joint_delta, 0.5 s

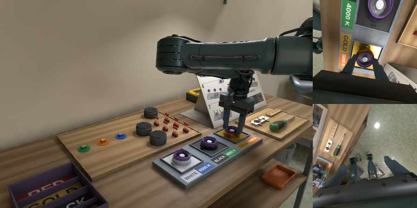R joints 117 36 -92 106 -65 97 -109, 399 -119 312, 0 0 -100, 0 -100 0, 110. L joints 77 79 -98 130 -106 76 8, 318 308 47, 1 0 -100, 71 71 1, 47. Torso joints 400. Base. Camera -494 521 447, 93 7 -37, 8 -100 1

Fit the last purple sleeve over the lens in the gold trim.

L500500500500500500500515 B500500500
